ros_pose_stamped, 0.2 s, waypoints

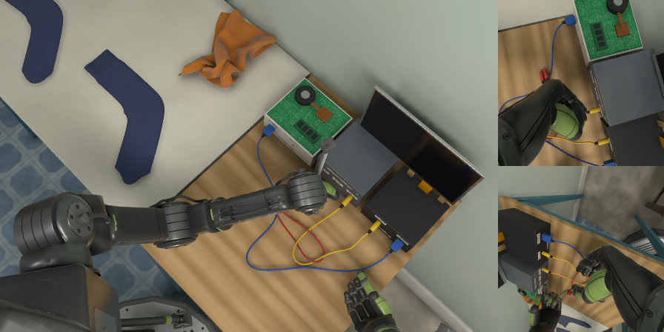R 574 103 102, -19 97 -15, 19 -11 -98, 26, tips 15 26 124, 21 67 125, 4 67 126, -12 68 122, -28 70 109. L 559 292 86, 69 -18 -70, 50 -58 65, 0, tips 24 -47 83, 17 -53 126, 6 -44 78, -10 -39 71, -24 -38 65. Base. Camera 301 -54 1294, 6 35 -93, 98 -17 0
right_pose: {position: {x: 0.5736, y: 0.1027, z: 0.1016}, orientation: {x: -0.746, y: -0.135, z: 0.007, w: 0.652}}
right_gripper: {position: 0.0260}
right_thumb: {thumb_x: 0.0148, thumb_y: 0.0263, thumb_z: 0.1243}
right_index: {index_x: 0.0209, index_y: 0.0674, index_z: 0.1255}
right_middle: {middle_x: 0.0041, middle_y: 0.0674, middle_z: 0.1257}
right_ring: {ring_x: -0.0124, ring_y: 0.0682, ring_z: 0.1217}
right_little: {little_x: -0.0276, little_y: 0.0699, little_z: 0.1092}
left_pose: {position: {x: 0.5586, y: 0.2917, z: 0.0860}, orientation: {x: 0.837, y: 0.386, z: 0.300, w: 0.247}}
left_gripper: {position: 0.0000}
left_thumb: {thumb_x: 0.0240, thumb_y: -0.0465, thumb_z: 0.0830}
left_index: {index_x: 0.0168, index_y: -0.0528, index_z: 0.1260}
left_middle: {middle_x: 0.0059, middle_y: -0.0440, middle_z: 0.0784}
left_ring: {ring_x: -0.0103, ring_y: -0.0394, ring_z: 0.0710}
left_little: {little_x: -0.0236, little_y: -0.0381, little_z: 0.0645}
base: {forward: 0.0000, left: 0.0000, turn_left: 0.000}

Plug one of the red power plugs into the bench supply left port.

right_pose: {position: {x: 0.5736, y: 0.1029, z: 0.1015}, orientation: {x: -0.746, y: -0.135, z: 0.007, w: 0.652}}
right_gripper: {position: 0.0261}
right_thumb: {thumb_x: 0.0147, thumb_y: 0.0263, thumb_z: 0.1246}
right_index: {index_x: 0.0209, index_y: 0.0675, index_z: 0.1255}
right_middle: {middle_x: 0.0041, middle_y: 0.0675, middle_z: 0.1257}
right_ring: {ring_x: -0.0125, ring_y: 0.0683, ring_z: 0.1218}
right_little: {little_x: -0.0275, little_y: 0.0703, little_z: 0.1091}
left_pose: {position: {x: 0.5585, y: 0.2916, z: 0.0856}, orientation: {x: 0.839, y: 0.381, z: 0.301, w: 0.246}}
left_thumb: {thumb_x: 0.0211, thumb_y: -0.0445, thumb_z: 0.0800}
left_index: {index_x: 0.0168, index_y: -0.0507, index_z: 0.1250}
left_middle: {middle_x: 0.0058, middle_y: -0.0435, middle_z: 0.0741}
left_ring: {ring_x: -0.0103, ring_y: -0.0404, ring_z: 0.0659}
left_little: {little_x: -0.0216, little_y: -0.0391, little_z: 0.0595}
